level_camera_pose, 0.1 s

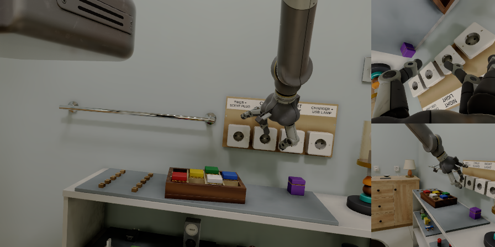R 306 112 963, 12 74 66, -56 -50 66, 53, tips 0 -39 175, 30 124 157, 0 37 178, -30 125 157. Camera 323, 1 9 100, 100 -7 0
R576528491512574566444450566053t500500500i500500500m500500500r500500500

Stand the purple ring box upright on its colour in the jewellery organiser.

R583527491513573567426462555054m500499500
